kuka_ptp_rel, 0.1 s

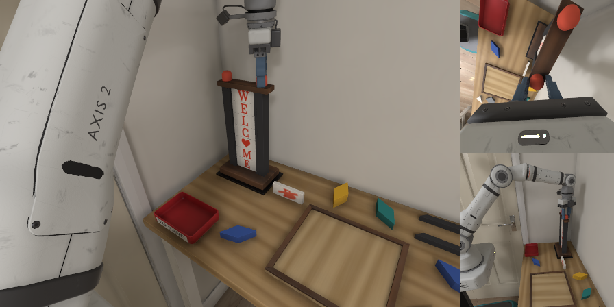R joints -10 37 66 0 77 -102, 691 115 327, 0 0 -100, 92 39 0, 35. Torso joints 536. Base. Camera 113 -180 526, 68 49 -54, 54 -84 -8

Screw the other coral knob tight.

PTP_REL {A1 -0.02, A2 0.07, A3 -0.11, A4 -0.03, A5 0.06, A6 -13.05}
